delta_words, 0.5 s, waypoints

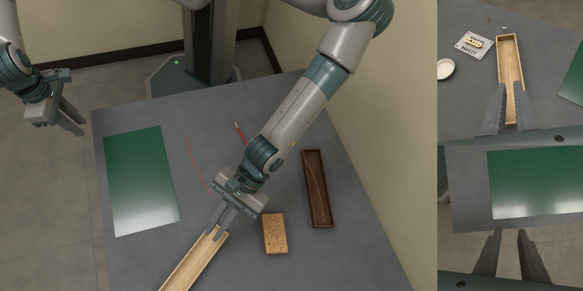R -348 760 411, 21 98 1, 3 0 -100, 26. L 23 805 137, -41 74 -53, -79 0 61, 13. Camera 1700, 4 90 43, 100 -4 0

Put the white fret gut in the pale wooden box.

R left 1 tipaway 0 L left 1 up 8 away 1 tipaway 0
